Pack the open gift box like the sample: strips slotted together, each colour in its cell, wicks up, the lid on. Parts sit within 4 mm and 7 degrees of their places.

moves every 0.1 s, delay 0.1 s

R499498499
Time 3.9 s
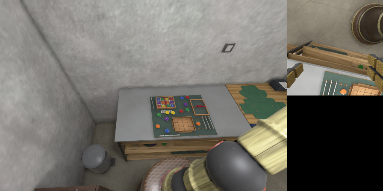C551 R654692317500600500405500469132e591545286

B500496500
B501486500
B501474500
R503501500 B502467500
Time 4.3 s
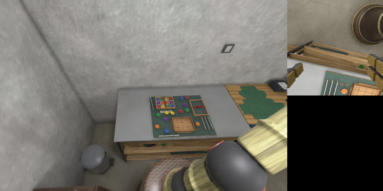C550 R655691318501600500405501469132e594545287

B502467500
B501475500
B500488500
hold
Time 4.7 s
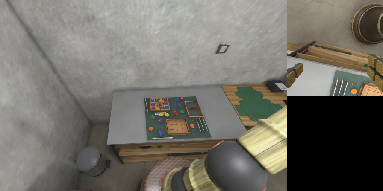C551 R652693316499600500405499469132e587545284

hold
hold
hold
hold
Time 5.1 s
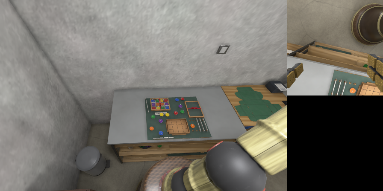C550 R654692317501600500405501469132e592545286

hold
hold
hold
hold
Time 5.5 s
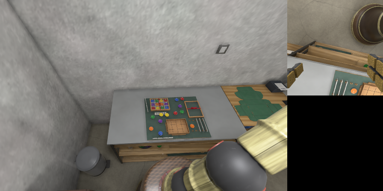C551 R653692317500600500405500469132e590545285

hold
R500501499
R500505499e502508501
R500512499e501515500
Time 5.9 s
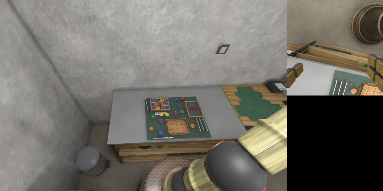C551 R654692317500600500405500469132e591545286

R499519498e502522501
R499524498e504525502
R499524498e504525502
R499523499e503524502
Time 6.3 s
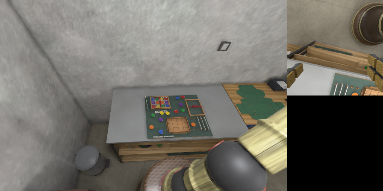C551 R653694317500600500405500469132e592546286

R500520499e502522501
R499519499e502522501
R499518499e501521500
R499517499e501521500
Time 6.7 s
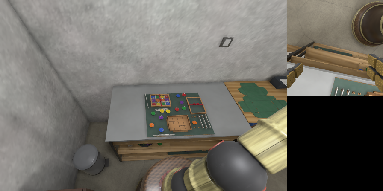C551 R653694317500600500405500469132e592546286

R500518499e501521501
R500517499e501521500
R499519499e502522501
R499516499e500520500
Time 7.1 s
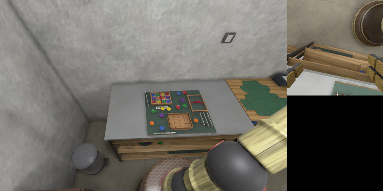C551 R654694317500600500405500469132e592546286

R499511498e499517499
hold
hold
hold
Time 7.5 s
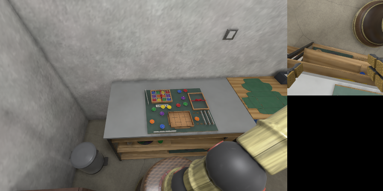C551 R654692317500600500405500469132e591545286

hold
hold
R486501504500495500460
R471503508500490500460
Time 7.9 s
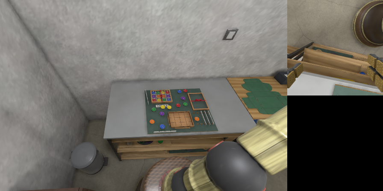C551 R652693318500600500406500467132e590545286

R458505512500486500460
R452505515501484500500
R448507516501482500500
R448507516500482501460
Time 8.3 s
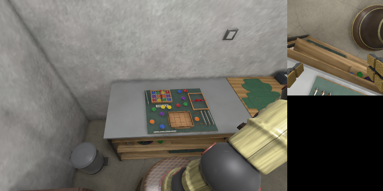C551 R633696324501600500416501446125e581542289

R448507515500482501460
R449506516501482501460
R448506515501482501460
R448507515500483502460
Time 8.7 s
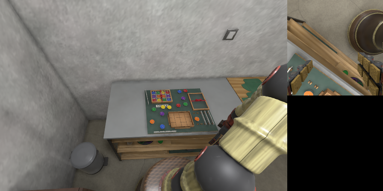C551 R611699331501600500433501426090e572541292

R449507516500482501460
R449507517501482501460
R448506517501482501460
R448506516501482502460
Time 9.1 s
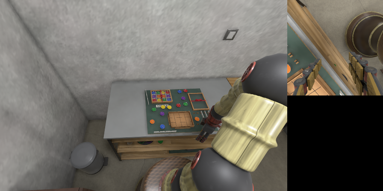C551 R590703338501600499454500411053e563541297

R449506516501482502466
R448507516500482501500
R448508516500482501500
R449509517501483502500
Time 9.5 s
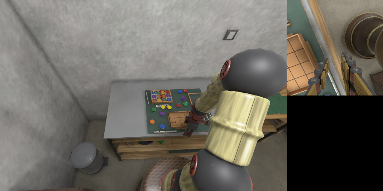C551 R569706346501600499479499402019e554543303

R450513516501482502500
R453517515501483501500
R462518512500486501500
R474517508500491502500
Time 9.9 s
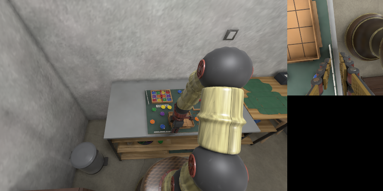C551 R550713352501600499502499400020e546547312

R487510505501496502500
R496503501501499501500
hold
hold
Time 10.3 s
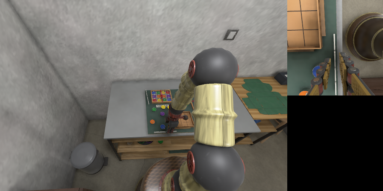C551 R546716353500600500506500400020e544549315

hold
hold
R500498500
hold
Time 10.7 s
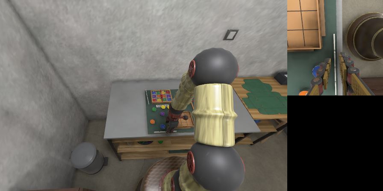C551 R546716353500600500506500400020e544549315

hold
R501498499
hold
hold
R500509499500501500500
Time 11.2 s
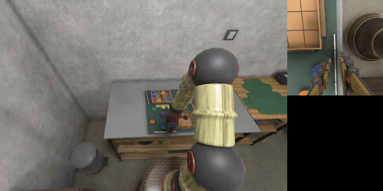C551 R547715353500600500506500400020e544549315

R499519499500501500480
R499518499500501500500
R500508500
hold
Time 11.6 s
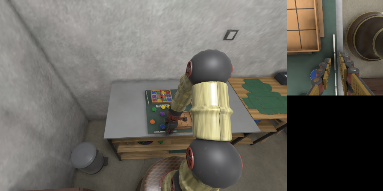C551 R546722353500600499505499400017e544554320

hold
hold
R500499499
hold
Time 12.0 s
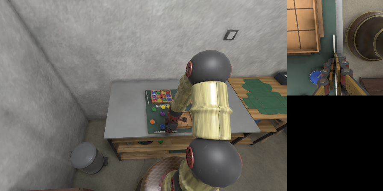C551 R546722353500600500504500400002e544554320

hold
hold
hold
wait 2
R500498498
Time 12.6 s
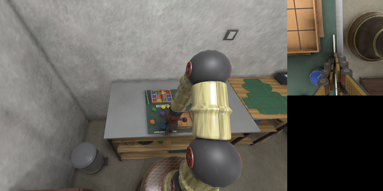C551 R546722353500600500505500400002e545554320

hold
hold
hold
R502485501
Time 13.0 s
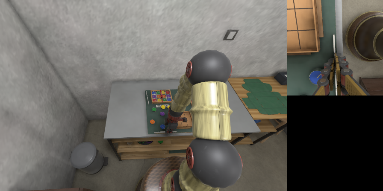C551 R546722353500600500505500400002e544554320

R507473503500500501500
R520471511500500502500
R535479519500500503500
R544489526
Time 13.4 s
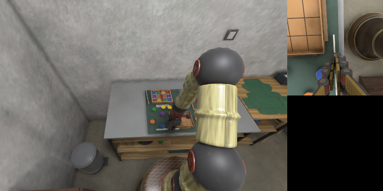C551 R555712358497600500505500400002e550548315

R548497527500500502500
R548501527500500502500
R546501525500500502500
R537502520
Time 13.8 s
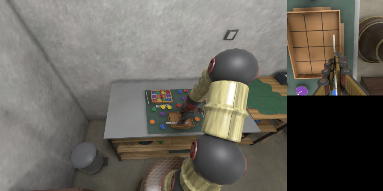C551 R574712368493600499505499400002e561553319

R527504514500500500500
R514503507
hold
hold
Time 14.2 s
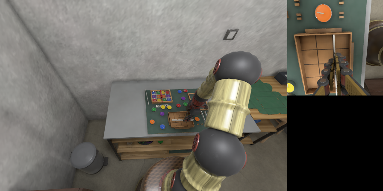C551 R581714372492600499505499400002e565556321

hold
hold
hold
R497499502
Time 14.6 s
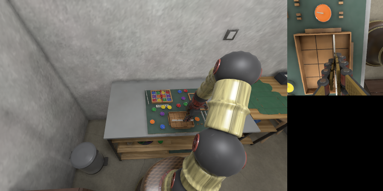C551 R581714372493600499505499400002e566556322

R495500503
R496504502
R499507500
R502505499
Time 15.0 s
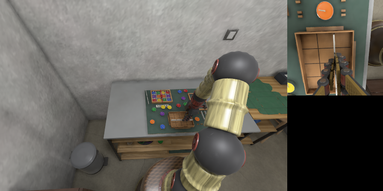C551 R580716374493600499505499400002e566558323

R504502499
R502501499501500498500
R499501499501500496500
R498502499501500495500
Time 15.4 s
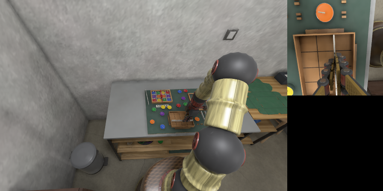C551 R581717374495600500505500400002e565558324

R498503499500500495500
R499506499
R499508499500500499510
R499506498500500500508
